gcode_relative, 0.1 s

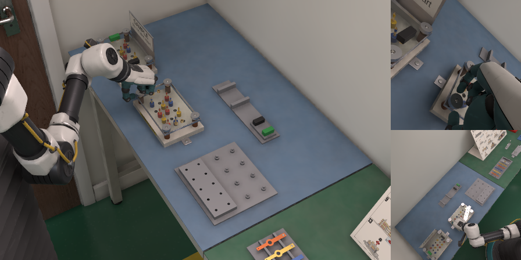R 470 -344 46, 1 0 -100, 65 -76 0, 18, tips 15 24 107, 18 71 108, 6 45 65, -10 42 57, -21 41 52. Base. Camera -648 -618 1145, 67 7 -74, 10 -99 -1

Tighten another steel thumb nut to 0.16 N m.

G91 G1 X0.0 Y0.0 Z0.9 A0.0 B0.0 C0.0 S19.9
M100 (middle) 0.0 0.4 1.5
M100 (ring) 0.0 -0.2 1.2
